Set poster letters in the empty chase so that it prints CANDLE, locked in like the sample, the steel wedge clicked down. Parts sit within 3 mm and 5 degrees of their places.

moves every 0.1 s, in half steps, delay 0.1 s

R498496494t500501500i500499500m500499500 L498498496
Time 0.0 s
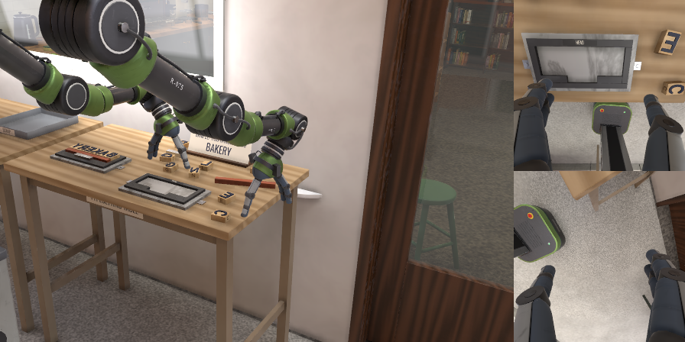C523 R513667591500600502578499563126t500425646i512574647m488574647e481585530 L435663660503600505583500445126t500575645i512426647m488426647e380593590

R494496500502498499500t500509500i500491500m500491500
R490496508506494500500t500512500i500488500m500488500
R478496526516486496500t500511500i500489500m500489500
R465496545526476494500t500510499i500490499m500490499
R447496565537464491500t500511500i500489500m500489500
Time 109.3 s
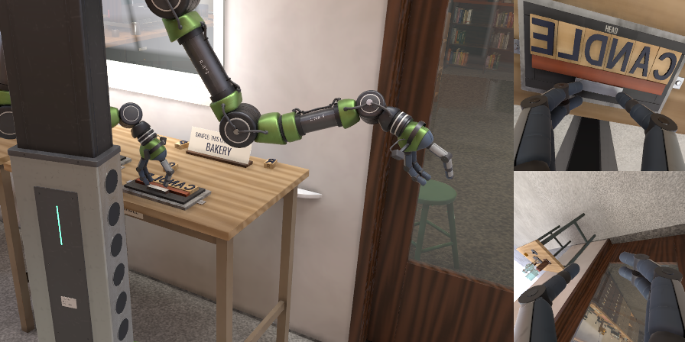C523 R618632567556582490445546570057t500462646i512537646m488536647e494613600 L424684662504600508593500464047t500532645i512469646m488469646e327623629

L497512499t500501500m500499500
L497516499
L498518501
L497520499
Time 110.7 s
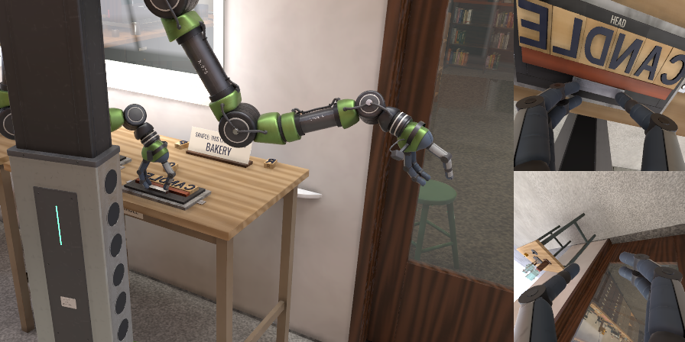C523 R618632567556582490445546570057t500462646i512537646m488536647e494613600 L424687662501600501595500468049t500532645i512465645m488467647e330623630

L494512500i500506503
L494490500t500507503i500506503
L496482502
L496474502498502496500t500509501i500500501m500496500
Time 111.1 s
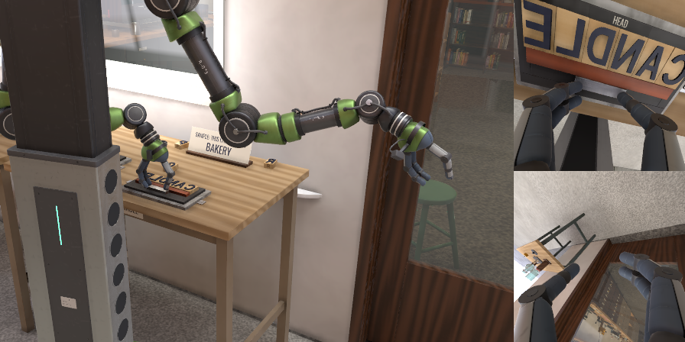C523 R618632567556582490445546570057t500462646i512537646m488536647e494613600 L424686662499600501595501468052t500537647i512469648m488467647e330624630

L492464506502504490500t500510499i500487499m500488500
L483454511509506485500t500515498i500477498m500480500
L474444522516510476500
L466436532522514469500t500507499
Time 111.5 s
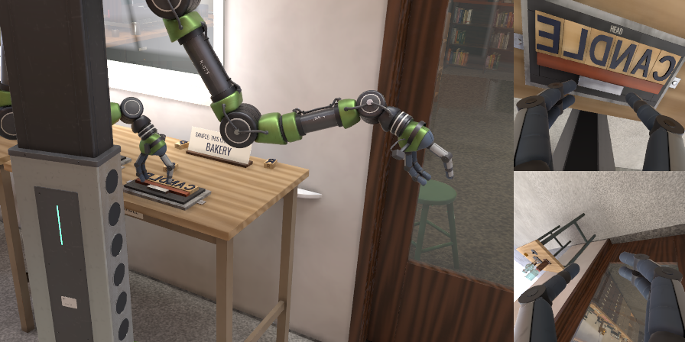C523 R618632568556582490445546570057t500462646i512537646m488536647e494613600 L423680663505600503594496466079t500550646i512455648m488453647e328623628

L455428547528518464500
L445420560535522464500m500499500
L437416572540526470500
L431418579542528480500
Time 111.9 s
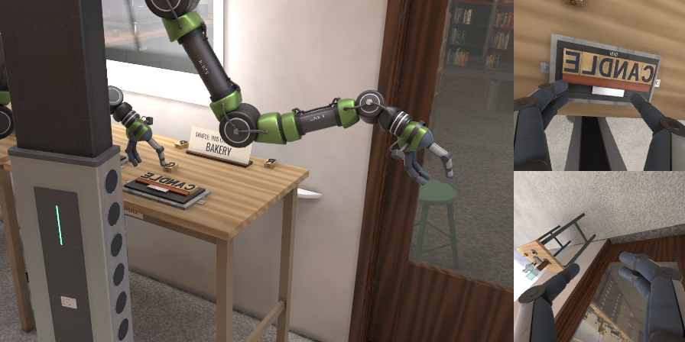C523 R618632568556582490445546570057t500462646i512537646m488536647e494613600 L416668672525595517588485455090t500554645i512447647m488447647e319620619

L433428578540528487500
L438440574538526493500
L448456563533520495500
L458470550526516496500
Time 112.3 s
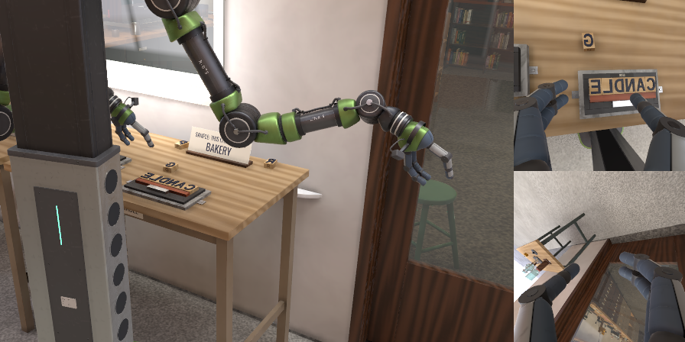C523 R618632567556582490445546570057t500462646i512537646m488536647e494613600 L406656685537587532578490439090t500554645i512447647m488447647e322618607

L469486535520512496500
L479498522
L487504510507504497500
hold
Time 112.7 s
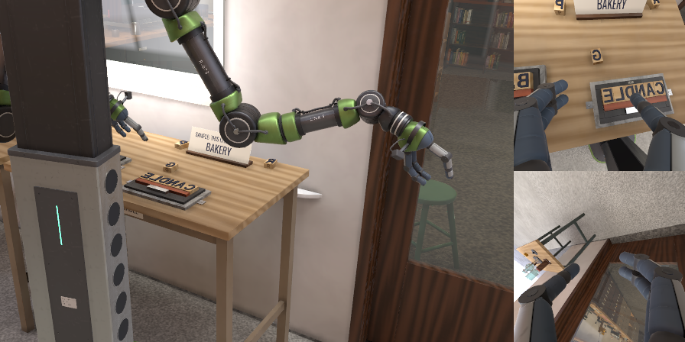C523 R618632567556582490445546570057t500462646i512537646m488536647e494613600 L401654691541583539574495433090t500554645i512447647m488447647e327618604

L496502502502500499500
L498500501
hold
hold
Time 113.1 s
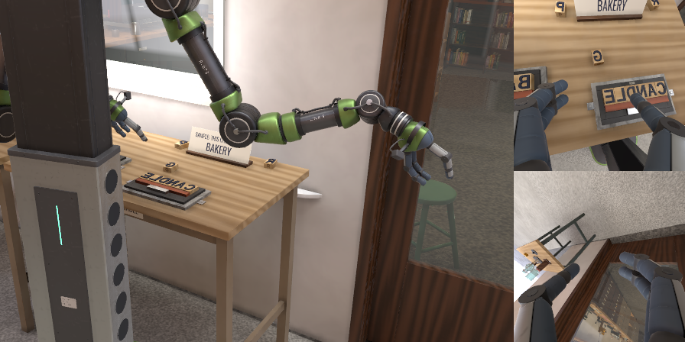C523 R618632567556582490445546570057t500462646i512537646m488536647e494613600 L401654691541582540574496432090t500554645i512447647m488447647e327617603

hold
hold
hold
hold
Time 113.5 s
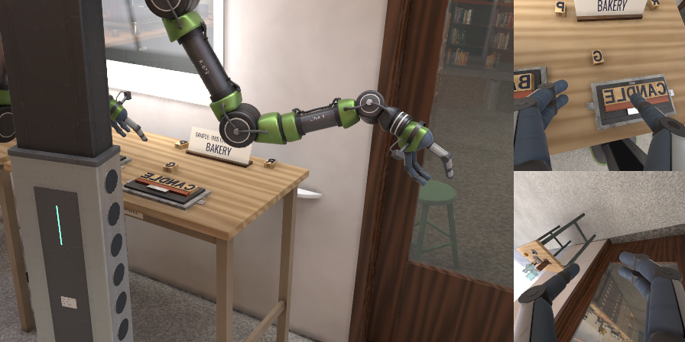C523 R618632567556582490445546570057t500462646i512537646m488536647e494613600 L401654691541582540574496433090t500554645i512447647m488447647e327617603

hold
hold
hold
hold
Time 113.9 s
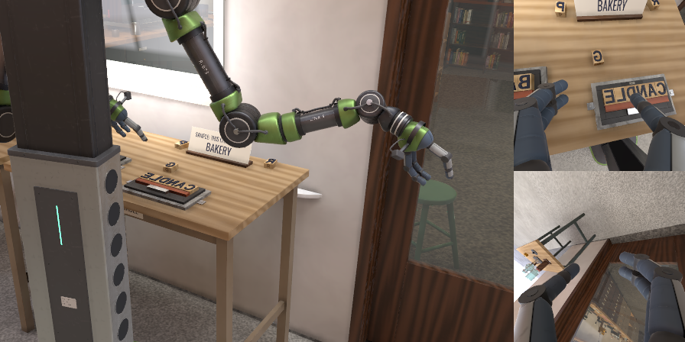C523 R618632567556582490445546570057t500462646i512537646m488536647e494613600 L401654691541582540574496433090t500554645i512447647m488447647e327617603

done
